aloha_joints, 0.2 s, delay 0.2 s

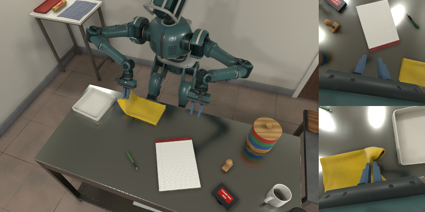R joints 110 34 -115 118 -109 67 87, 468 -110 89, 44 2 -90, 3 -100 0, 7. L joints 89 68 -70 105 -100 90 36, 505 351 200, 40 1 -92, 0 -100 -1, 30. Torso joints 294. Base. Camera 1219 524 1162, -55 -30 -78, -42 91 -5
[1.556, 1.182, -1.222, 1.833, -1.742, 1.565, 0.621, 0.27, 1.922, 0.598, -2.007, 2.063, -1.895, 1.169, 1.524, 0.07, 0.294, 0.000, 0.000, 0.000]

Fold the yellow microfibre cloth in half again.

[1.556, 1.182, -1.222, 1.832, -1.741, 1.565, 0.620, 0.27, 1.949, 0.392, -1.913, 1.979, -1.856, 1.174, 1.489, 0.04, 0.293, 0.000, 0.000, 0.000]
